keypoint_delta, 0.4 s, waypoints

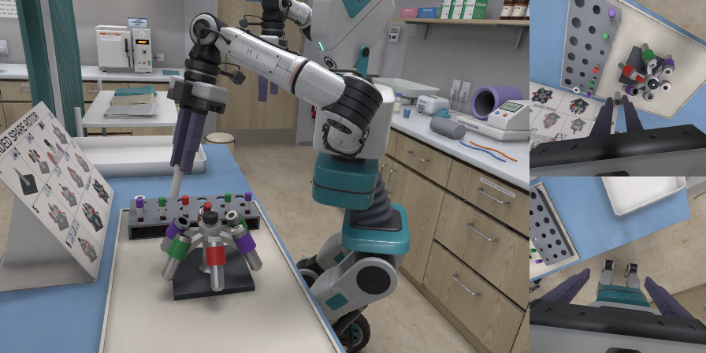R 24 205 1198, 0 100 0, 26 0 97, 128. L -152 278 746, -19 96 -18, 71 1 -71, 23. Base. Camera 486, 2 37 93, 100 -6 0

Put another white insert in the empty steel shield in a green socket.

R500500500500500500500500500 L567515438453481480485482448 B500500500
